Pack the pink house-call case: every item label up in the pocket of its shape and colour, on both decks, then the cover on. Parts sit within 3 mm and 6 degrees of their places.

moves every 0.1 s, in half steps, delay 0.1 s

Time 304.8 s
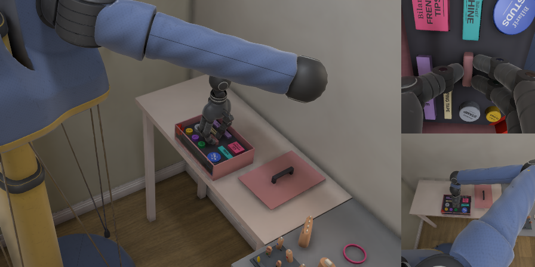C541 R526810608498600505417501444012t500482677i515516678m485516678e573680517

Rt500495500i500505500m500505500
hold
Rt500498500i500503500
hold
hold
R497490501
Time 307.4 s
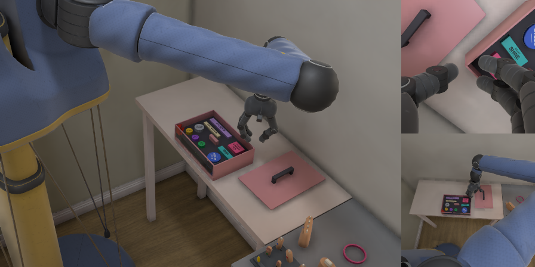C541 R567792586499600502405498533025t500475676i515523678m485523678e569664484

R590516448497558497500e489500466
R581538453496554499500e494508483
R559558468499544497500e496522499
R533570480499534497500
R514560492499522497500
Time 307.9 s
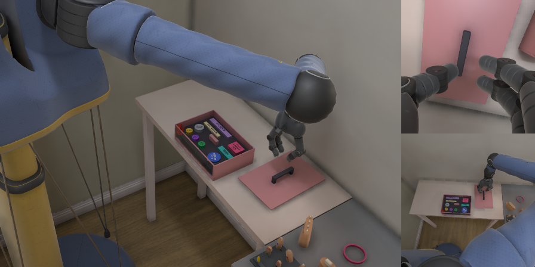C541 R589802575499600500433499575025t500475676i515523678m485523678e568668480

R501540498499510497500
R496518500501504498500
hold
hold
hold
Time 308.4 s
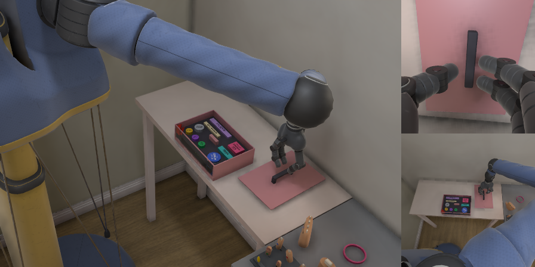C541 R590810574500600500440500580025t500475676i515523678m485523678e567671481

R495510502
R492524504
R492530504
R494528500
R496522499
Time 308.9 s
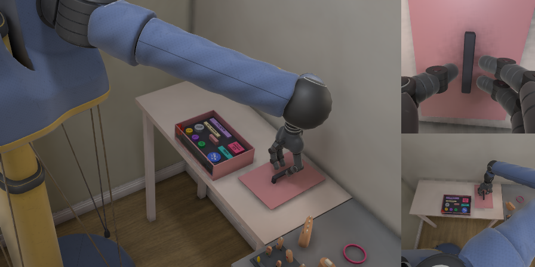C541 R589816575500600500440500580025t500475676i515523678m485523678e568674484

R496514499
R496506500
R497500501
hold
hold
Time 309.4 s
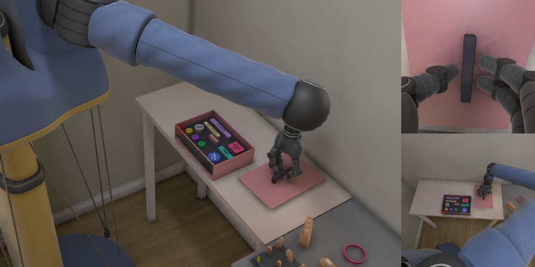C541 R589819574500600500440500580025t500475676i515523678m485523678e567675484

hold
hold
R498496499
R496494499
hold
R498496499
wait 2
Rt500505500i500495500m500495500
hold
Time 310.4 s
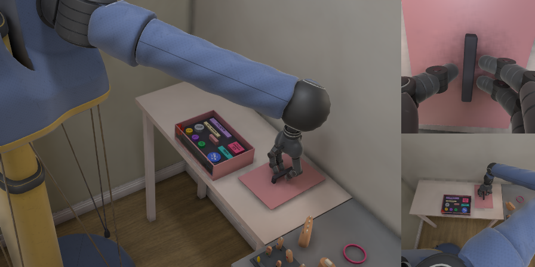C541 R589819574500600500440500580025t500476676i515523678m485523678e567675484

Rt500505500i500495500m500495500
Rt500505500i500495500m500495500
Rt500505500i500495500m500495500
Rt500502500i500500499m500499500
Rt500508496i500493497m500493497
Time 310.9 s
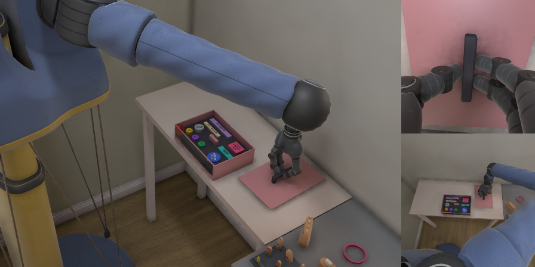C541 R589819574500600500440500580012t500482677i515517679m485517679e567675484

Rt500517492i500487494m500486494
Rt500523488i500481492m500481491
Rt500522489m500482492
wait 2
R497490501
R497480501
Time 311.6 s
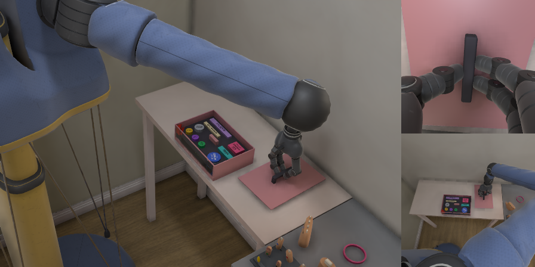C541 R589819574500600500440500580009t500484676i515516677m485516678e567675484

R496464500500498500500e503482497
R496450500500494500500
R494432504500484500500
R485420505498472499500
R476416513498464499500
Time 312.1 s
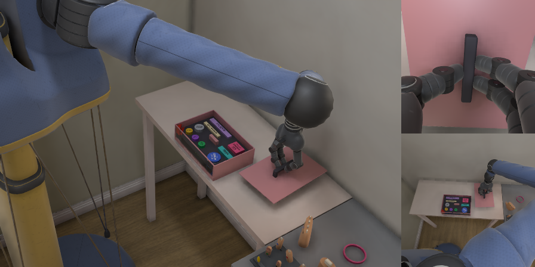C541 R588807575500600500433500574009t500484676i515516677m485516678e568668480

R465420521500458500500
R454432526499454502500e505472504
R446446531499452502500e508478518
R440460535499452502500e509488522
R436474534499452502500e509496527
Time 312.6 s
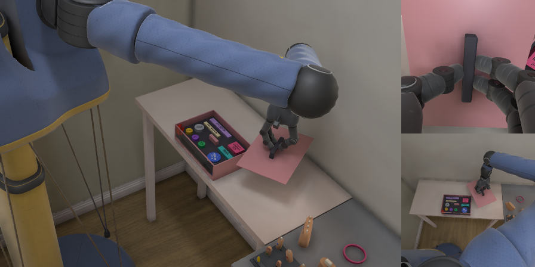C541 R578790580500600500410500543009t500484676i515516677m485516678e568662480

R436482536500452500500
R434490535500452500500
R432494535499452502500
R431496537499452502500
R431496538500452500500e511504547
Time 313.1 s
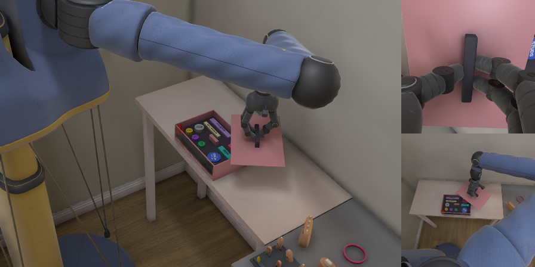C541 R561786590500600500400500498009t500484676i515516677m485516678e571662489

R427496541500454500500e512502555
R427502541499456502500
R429514538499460502500
R443526528500466500500
R464538517500474500500
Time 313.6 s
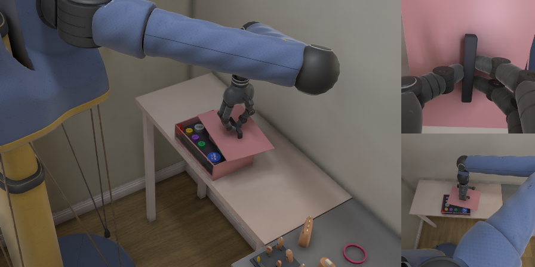C541 R540789601500600500412500452009t500484676i515516677m485516678e575666508

R482536508502484501500
R490528503502492501500
R496516500500496500500
R497504501500498500500
hold
